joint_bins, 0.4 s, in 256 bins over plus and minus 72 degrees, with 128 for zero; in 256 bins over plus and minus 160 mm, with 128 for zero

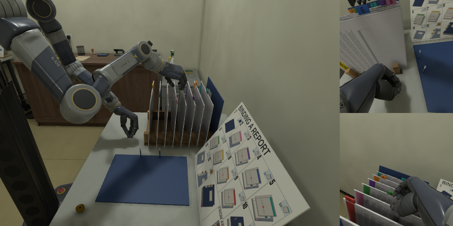R joints 29 43 -67 89 10 -60 69, 611 -57 254, 26 37 -89, 95 -25 17, 14, tips 15 32 125, 21 61 125, 4 61 126, -12 62 122, -28 64 109. L joints 19 16 -84 82 -10 -55 85, 381 -105 50, -7 -39 -92, -99 -6 10, 0, tips 14 -42 123, 22 -51 125, 4 -50 125, -12 -51 122, -28 -53 109. Torso joints 680. Base. Camera 339 -854 561, 26 84 -48, 96 -29 1

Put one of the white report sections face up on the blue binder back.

129 121 126 124 122 135 128 33 128 130 128 128 128 128 128 127 128 128 125 128 128 125 128 128 128 128 128 128 128 128 1 128 128 128 128 128 128 128 129 128 128 128 128 128 128 128 128 128 128 128
